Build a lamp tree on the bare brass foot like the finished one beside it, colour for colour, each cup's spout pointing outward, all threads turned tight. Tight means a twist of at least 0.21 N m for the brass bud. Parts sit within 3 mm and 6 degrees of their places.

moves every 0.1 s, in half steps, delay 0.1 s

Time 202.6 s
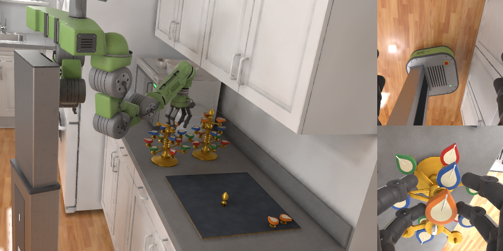C520 R508672707498600499425498434046t518469647i518531647m482525646r482477645e470635647 L357695768500600500592500539126t518574647i518426647m482426647r482574647e383652699

R499482496
R499476496497500500500
R497476494
hold
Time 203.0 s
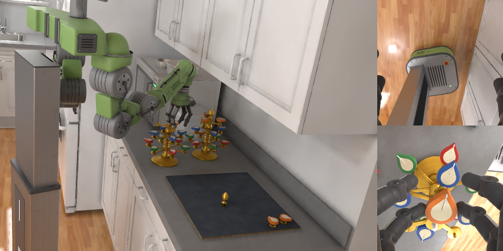C520 R508669707498600498425497434046t518469647i518531647m482525646r482477645e470631647 L357695769500600500592500539126t518574647i518426647m482426647r482574647e383652699

R499494496
hold
hold
hold
hold
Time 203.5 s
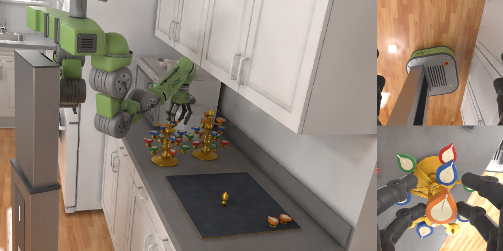C520 R508668707498600498425497434046t518469647i518531647m482525646r482477645e470631647 L357695769500600500592500539126t518574647i518426647m482426647r482574647e383652699

hold
R500498494
hold
hold
hold
